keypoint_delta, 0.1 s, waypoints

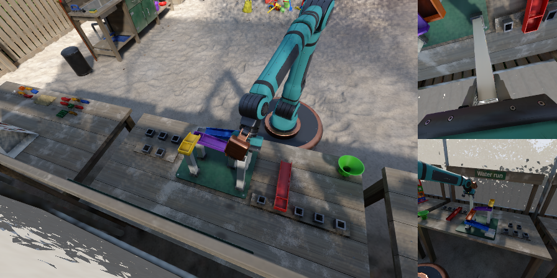R 55 650 342, -22 78 -59, 94 0 -35, 30. Camera 893, -9 81 59, 99 11 0

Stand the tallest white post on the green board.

R500500500482501506519501492
